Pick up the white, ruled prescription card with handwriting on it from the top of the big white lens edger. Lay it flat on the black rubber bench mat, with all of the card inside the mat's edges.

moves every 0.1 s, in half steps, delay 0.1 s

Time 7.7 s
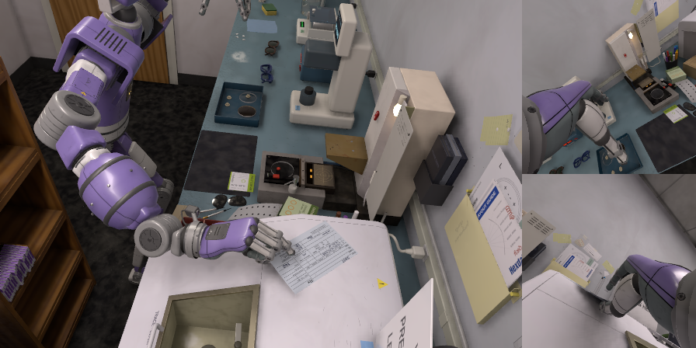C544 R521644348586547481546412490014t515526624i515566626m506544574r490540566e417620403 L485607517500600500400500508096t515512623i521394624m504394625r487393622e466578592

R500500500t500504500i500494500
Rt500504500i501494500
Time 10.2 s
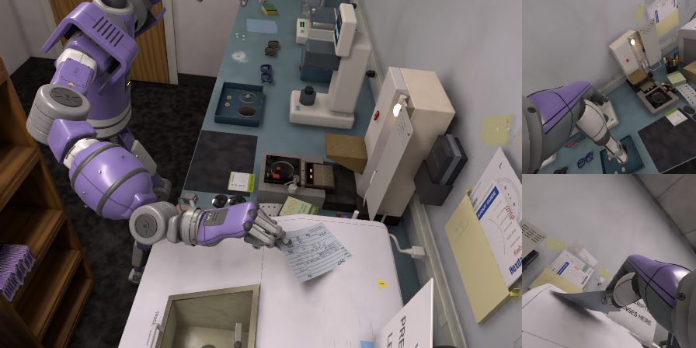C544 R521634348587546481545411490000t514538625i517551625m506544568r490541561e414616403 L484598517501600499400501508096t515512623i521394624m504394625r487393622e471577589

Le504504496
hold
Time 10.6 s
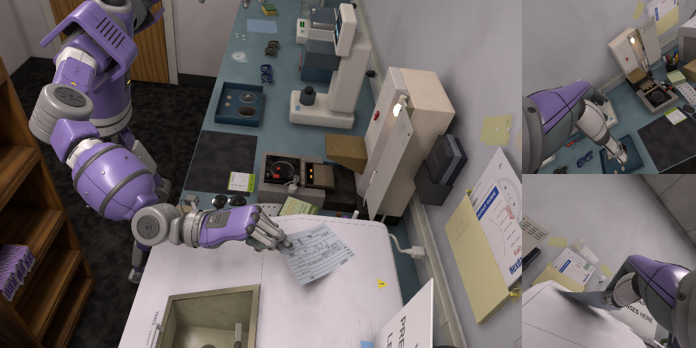C544 R521636348586547481546412490000t514538625i517551625m506544568r490541561e415616403 L485599517500600500400500508096t515512623i521394624m504394625r487393622e472579588

R500496500
R494478503500496498500
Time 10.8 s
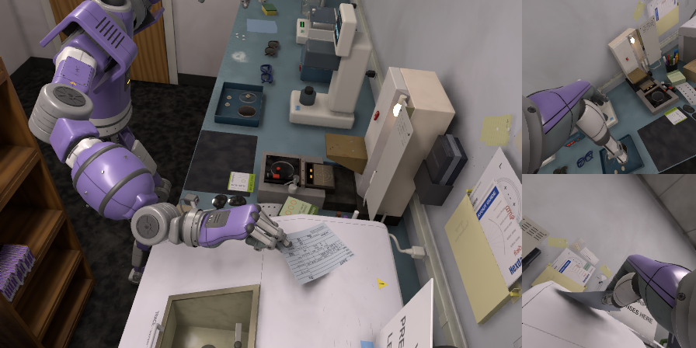C544 R521636348586547481546412490000t514538625i517551625m506544568r490541561e415616403 L485599517500600500400500508096t515512623i521394624m504394625r487393622e472579588

R485456508500490496500
R477430515499486494500
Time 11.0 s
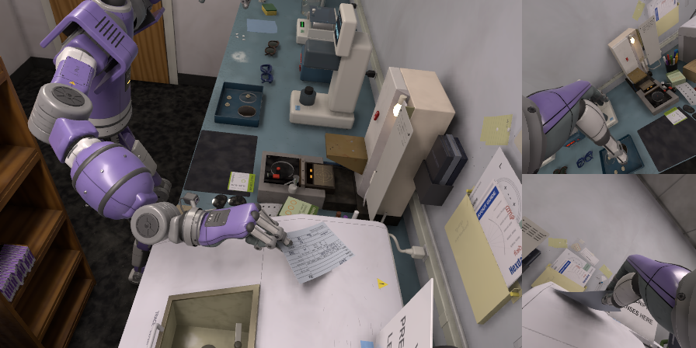C544 R521634349587547482546412491000t514538625i517551625m506544568r490541561e414615403 L485599517500600500400500508096t515512623i521394624m504394625r487393622e472579588

R472410521499480492500
R469404530499476490500
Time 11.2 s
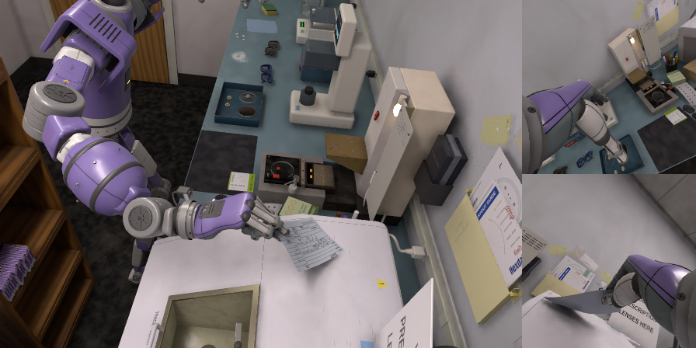C544 R519627350588545486544411493000t514538625i517551625m506544568r490541561e411614402 L485599517500600500400500508096t515512623i521394624m504394625r487393622e472579588

R468410542501472490500
R471426564501468490500
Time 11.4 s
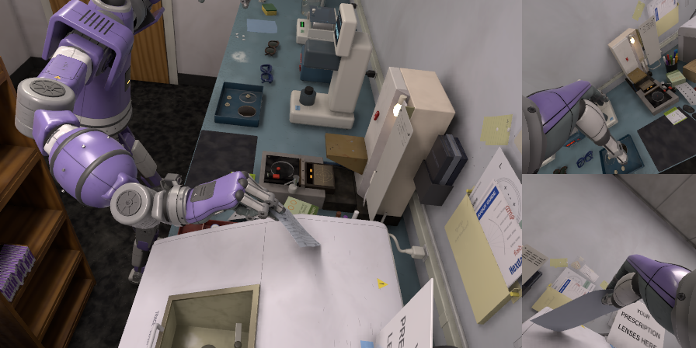C544 R516616353591542493542409497000t514538625i517551625m506544568r490541561e408612402 L485599517500600500400500508096t515512623i521394624m504394625r487393622e472579588

R477448581501468492500e466488500
R482476593501468492500e466488502
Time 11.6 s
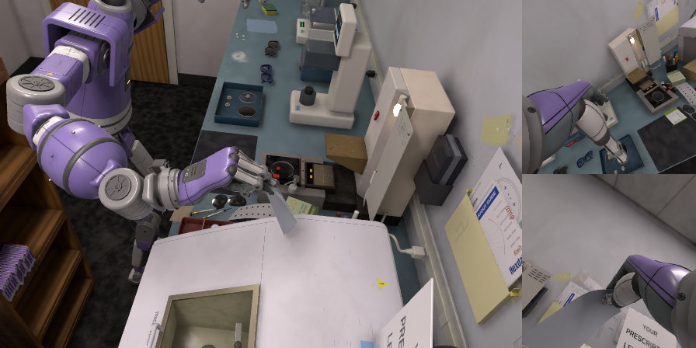C544 R512608360592539504539408502000t514538625i517551625m506544568r490541561e404611402 L485599517500600500400500508096t515512623i521394624m504394625r487393622e472579588

R487498600499470494500
R491514602500472496500
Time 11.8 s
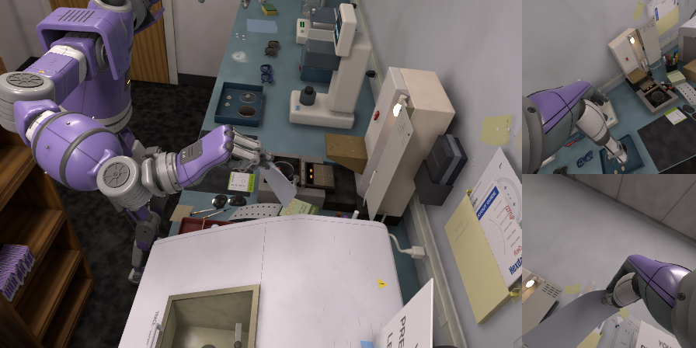C544 R510605371592536515536407506000t514539625i517551625m506544568r490541561e400609403 L485599517500600500400500508096t515512623i521394624m504394625r487393622e472579588

R495524601502474496500 L502500500
R497532601502478498500
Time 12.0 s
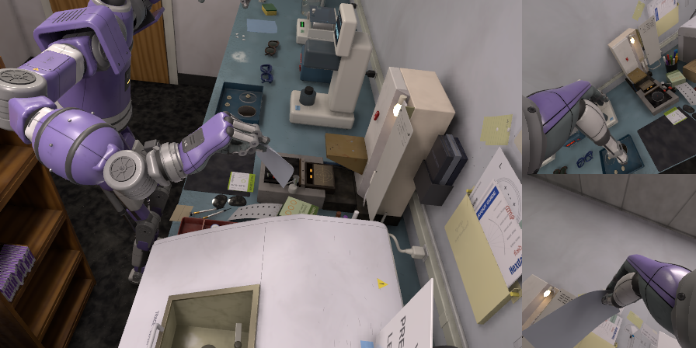C544 R509607382591535524533406509000t514539625i517551625m506544568r490541561e397608403 L485599517500600500400500508096t515512623i521394624m504394625r487393622e472579588

R497536601502480498500
R497538599500482498500
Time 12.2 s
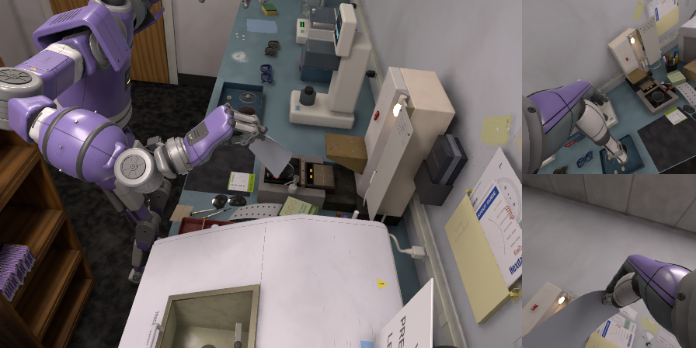C544 R509610393589534532532406511000t514539625i517551625m506544568r490541561e395608403 L485599517500600500400500508096t515512623i521394624m504394625r487393622e472579588

R499540597500482500500
R499540599500484500500
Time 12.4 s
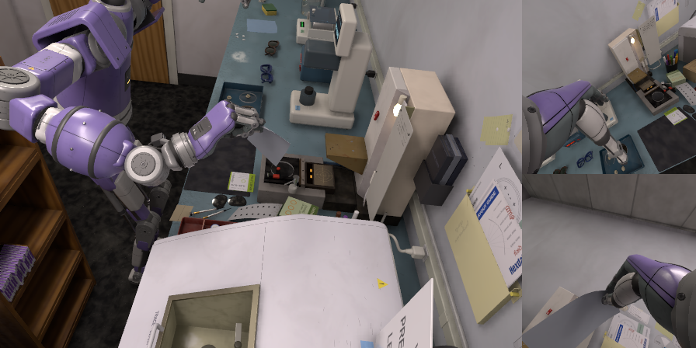C544 R509614404587533538530406513000t514539625i517551625m506544568r490541561e394608403 L485599517500600500400500508096t515512623i521394624m504394625r487393622e472579588

R499540599500486500500
R497538601500488500500
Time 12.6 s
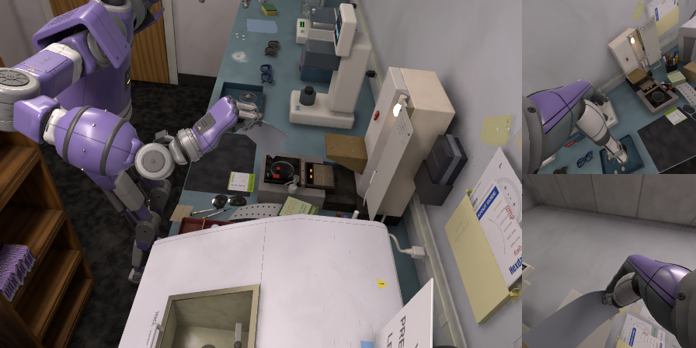C544 R509619415584533543529406515000t514539625i517551625m506544568r490541561e394609403 L485599517500600500400500508096t515512623i521394624m504394625r487393622e472579588

R497538599500492500500
R495536599500494500500
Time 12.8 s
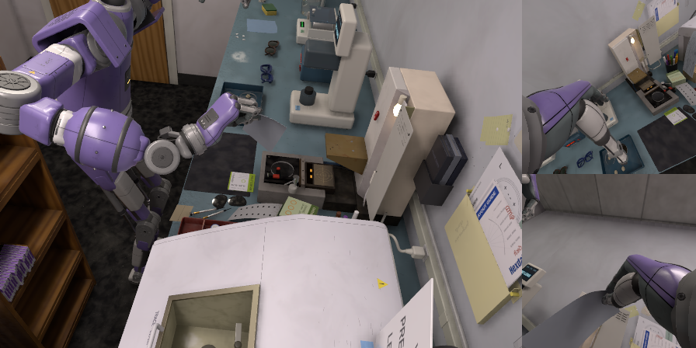C544 R508623426582533546528406516000t514539625i517551625m506544568r490541561e394611403 L485599517500600500400500508096t515512623i521394624m504394625r487393622e472579588

R495536599500494500500
R495538597
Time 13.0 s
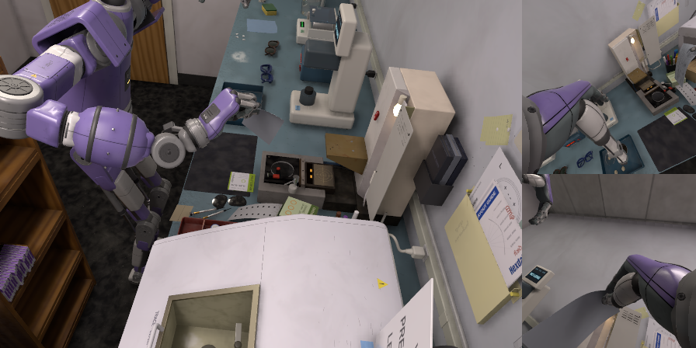C544 R508627437581533548528405517000t514539625i517551625m506544568r490541561e394613402 L485599517500600500400500508096t515512623i521394624m504394625r487393622e472579588

R493538599500498502500
R491540602
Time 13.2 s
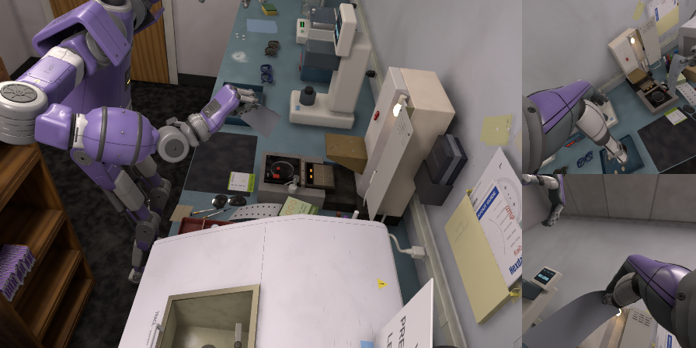C544 R508631447581532549528405517000t514539625i517551625m506544568r490541561e396616402 L485599517500600500400500508096t515512623i521394624m504394625r487393622e472579588

R491540600
R491546596498502500500
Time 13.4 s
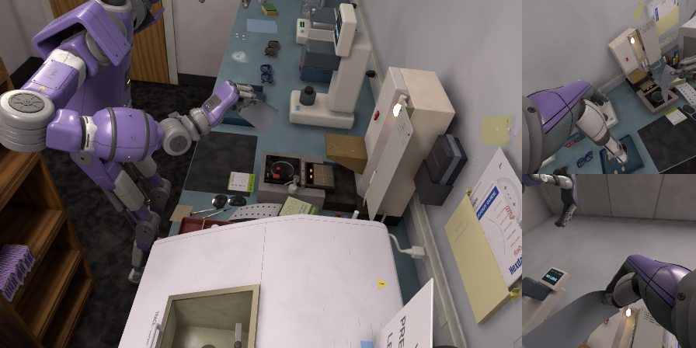C544 R507635459580533549529406517000t514539625i517551625m506544568r490541561e399621401 L485599517500600500400500508096t515512623i521394624m504394625r487393622e472579588

R491550596498504500500
R490554592498504500500
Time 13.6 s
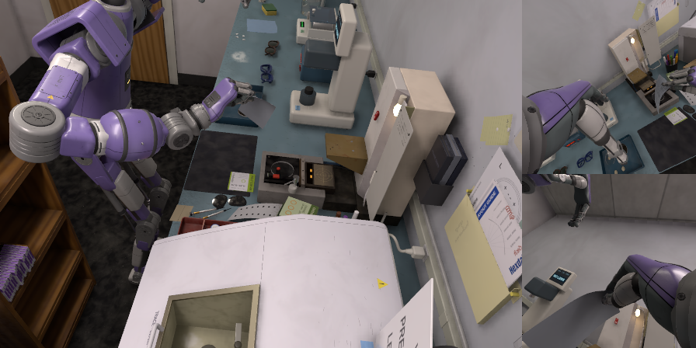C544 R506640469581533549529406517000t514539625i517551625m506544568r490541561e402628401 L485599517500600500400500508096t515512623i521394624m504394625r487393622e472579588

R488558590498504500500
R488566586498504500500
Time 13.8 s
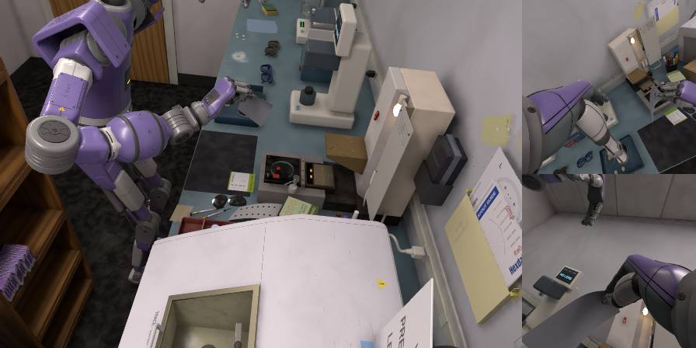C544 R505646479581534548529406516000t514539625i517551625m506544568r490541561e406637403 L485599517500600500400500508096t515512623i521394624m504394625r487393622e472579588

R489570578498504500500
R488578572500504500500
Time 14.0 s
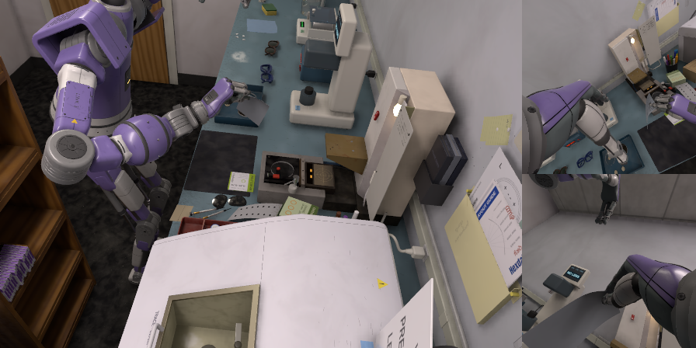C544 R503653489582534546530406516000t514539625i517551625m506544568r490541561e410648406 L485599517500600500400500508096t515512623i521394624m504394625r487393622e472579588

R489580564
R489574549
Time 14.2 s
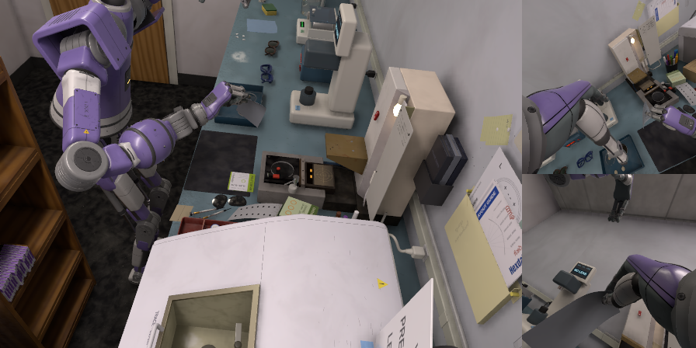C544 R502662497583534545530406516000t514539625i517551625m506544568r490541561e413658410 L485599517500600500400500508096t515512623i521394624m504394625r487393622e472579588

R490566539
R493552527e506532521
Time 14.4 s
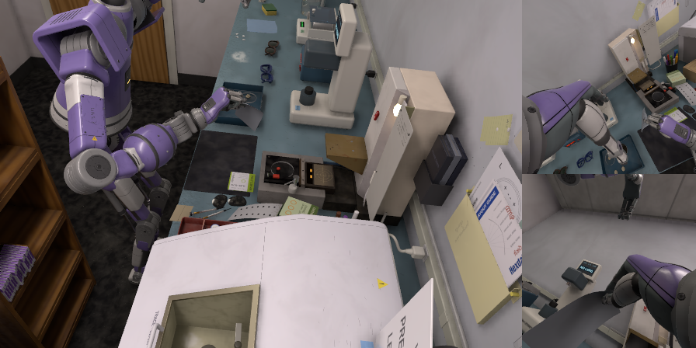C544 R501670503583534544530406516000t514539625i517551625m506544568r490541561e414666415 L485599517500600500400500508096t515512623i521394624m504394625r487393622e472579588

R494538517
R483526496498500502500
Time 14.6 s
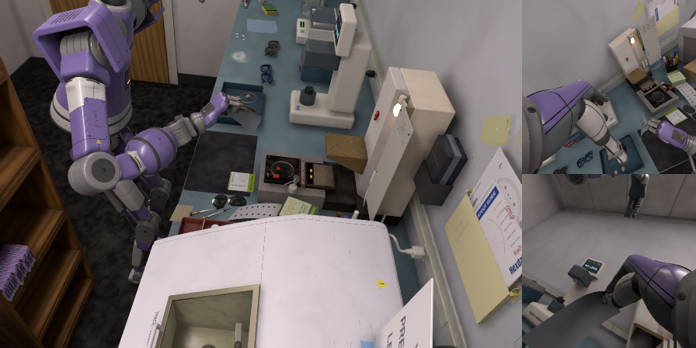C544 R500675505583534545530406516000t514539625i517551625m506544568r490541561e415670418 L485599517500600500400500508096t515512623i521394624m504394625r487393622e472579588

R469524477496500504500
R458524464496500504500
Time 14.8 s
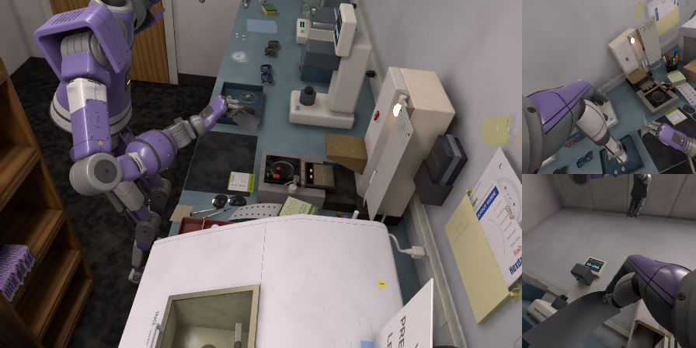C544 R499678507583534545530406516000t514539625i517551625m506544568r490541561e414670418 L485599517500600500400500508096t515512623i521394624m504394625r487393622e472579588

R453528459496500504500
R451536457499500506500
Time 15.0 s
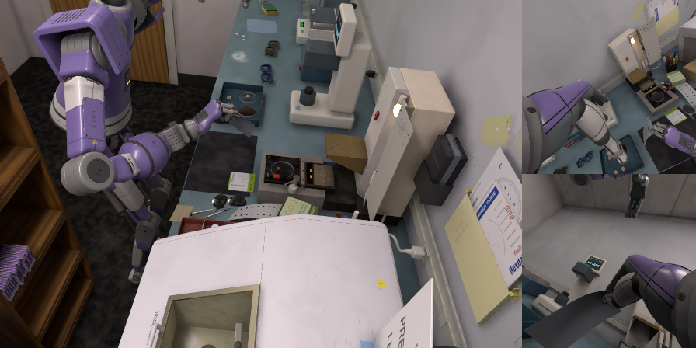C544 R494681502582536544532407517000t514539625i517551625m506544568r490541561e410667415 L485599517500600500400500508096t515512623i521394624m504394625r487393622e472579588

R453542461499500506500
R456550463498500504500
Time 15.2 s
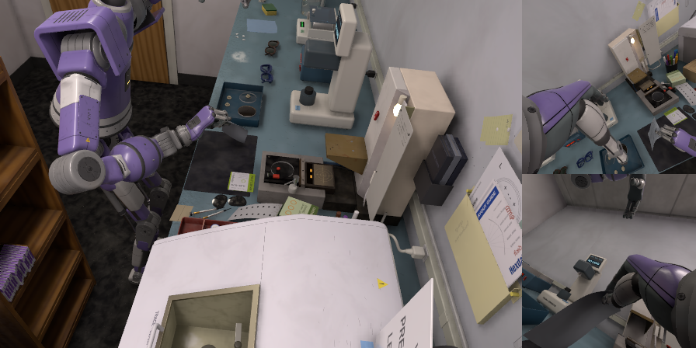C544 R489685498581538544534408518000t514539625i517551625m506544568r490541561e407663412 L485599517500600500400500508096t515512623i521394624m504394625r487393622e472579588

R460552466496500504500
R466558470496500504500
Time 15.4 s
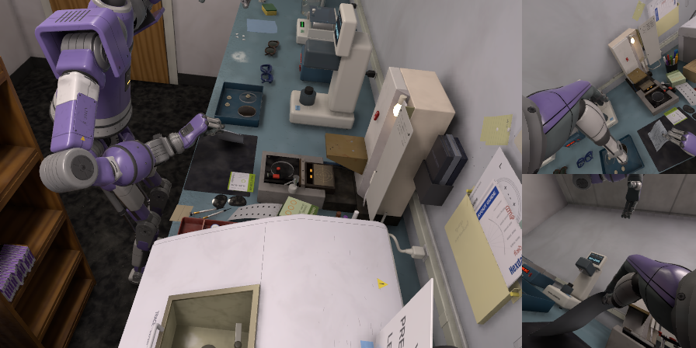C544 R484690494581540543536408519000t514539625i517551625m506544568r490541561e404660410 L485599517500600500400500508096t515512623i521394624m504394625r487393622e472579588

R471558475496500504500
R478554482498500504500
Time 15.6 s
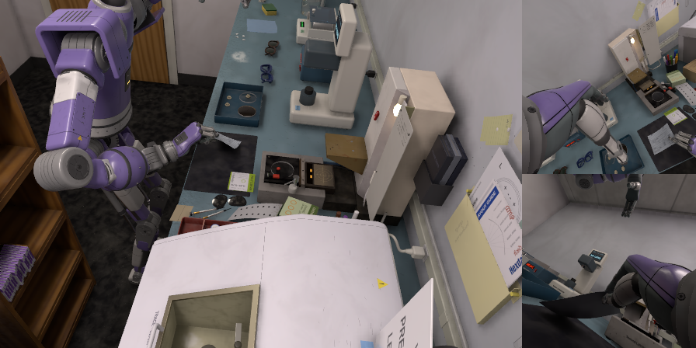C544 R480695491580542543537409520000t514539625i517551625m506544568r490541561e402659410 L485599517500600500400500508096t515512623i521394624m504394625r487393622e472579588

R484546486498500504500
R489538489497500506500
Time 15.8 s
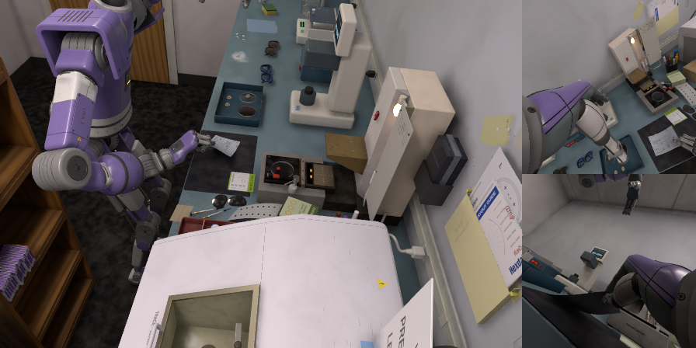C544 R477701488579543543538410521000t514539625i517551625m506544568r490541561e401660410 L485599517500600500400500508096t515512623i521394624m504394625r487393622e472579588

R493530493
R498516498
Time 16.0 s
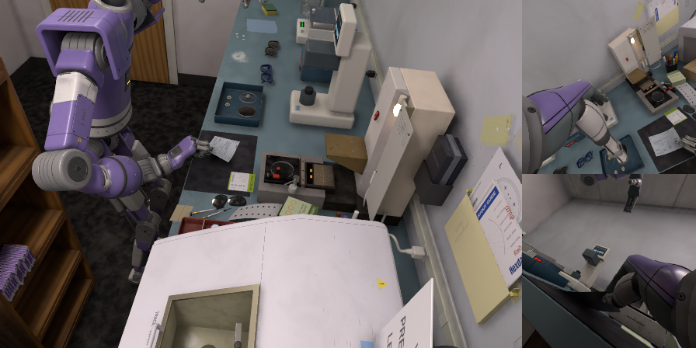C544 R476707487578546542540411522000t514539625i517551626m506544568r490541561e400661410 L485599517500600500400500508096t515512623i521394624m504394625r487393622e472579588

R500506500
hold
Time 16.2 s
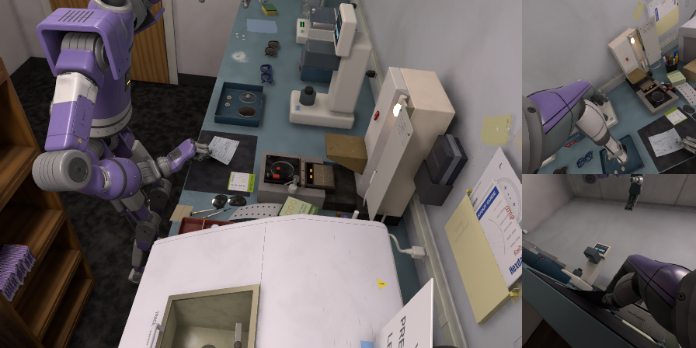C544 R475709486578546542541411522000t514539625i517551626m506544568r490541561e400662411 L485599517500600500400500508096t515512623i521394624m504394625r487393622e472579588

hold
hold
Rt501505498i500499499m500500501r500500501
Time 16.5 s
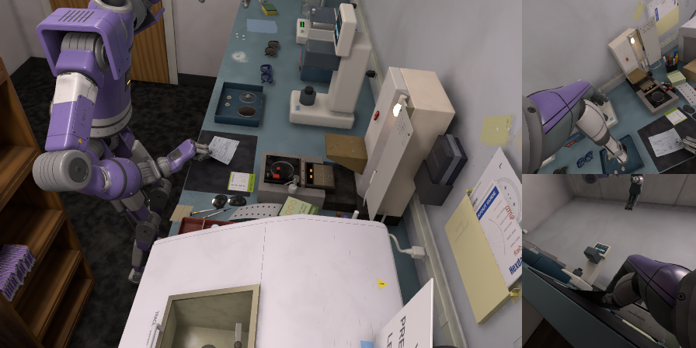C544 R475709486578546542541411522000t514539625i517551626m506544568r490541561e400662411 L485599517500600500400500508096t515512623i521394624m504394625r487393622e472579588

Rt501497499i499506500m500500504r500499503
Rt501493499i498515501m500500506r500499505
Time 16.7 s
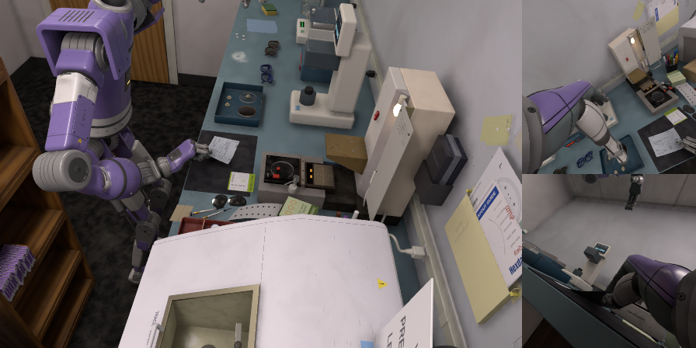C544 R475709486578546542541411522000t514539625i517551625m506544568r490541561e400662411 L485599517500600500400500508096t515512623i521394624m504394625r487393622e472579588

Rt501493499i498514500
hold
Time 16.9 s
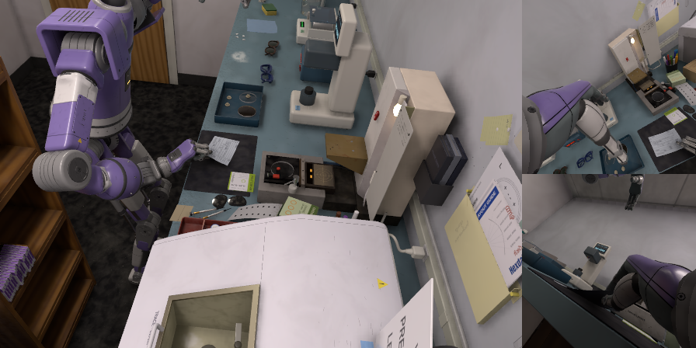C544 R475709486578546542541411522000t515536624i516555627m506543572r490540564e400662411 L485599517500600500400500508096t515512623i521394624m504394625r487393622e472579588

Ri500503499
hold
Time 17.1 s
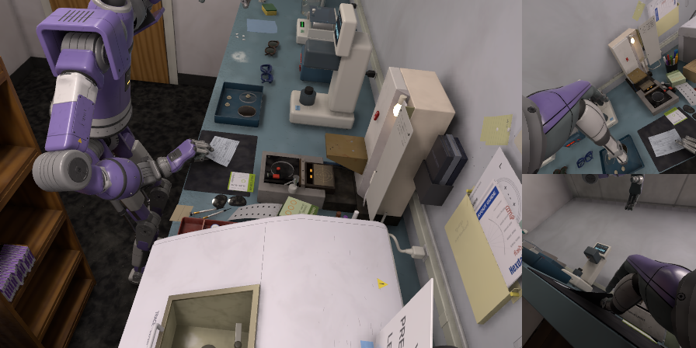C544 R475709486578546542541411522007t515531624i515563625m506544574r490540566e400662411 L485599517500600500400500508096t515512623i521394624m504394625r487393622e472579588

R498500498t500498500i500501500
R491502495498500502500
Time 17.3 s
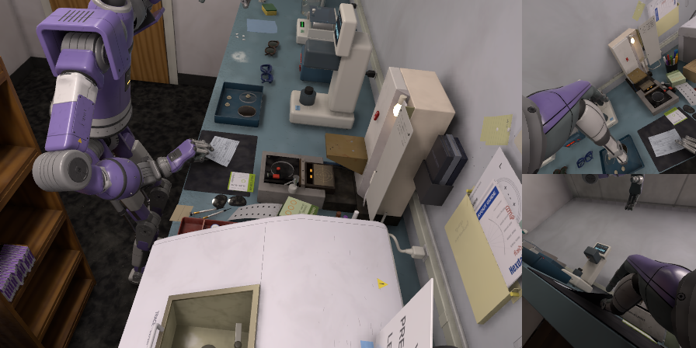C544 R475709486578546542541411522008t515531624i515563625m506544574r490540566e400662411 L485599517500600500400500508096t515512623i521394624m504394625r487393622e472579588

R485502492t500498500i500502500
R478500486
